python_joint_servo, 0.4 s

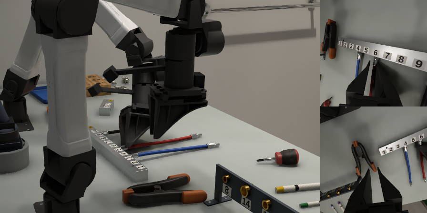R joints 19 -1 106 76 90 23, 267 -210 920, -2 0 -100, 8 100 0, 21. L joints 40 25 107 37 59 47, 268 -25 825, -19 -51 -84, -11 86 -50, 19. Camera -97 -1124 1278, 36 88 -30, 93 -37 2
right.servo_j([0.327, -0.013, 1.847, 1.323, 1.564, 0.407])
right.gripper.move(0.021)
left.servo_j([0.697, 0.428, 1.860, 0.637, 1.028, 0.820])
left.gripper.move(0.019)

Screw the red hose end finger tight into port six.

left.servo_j([0.829, 0.752, 1.241, 1.323, 1.364, 0.956])
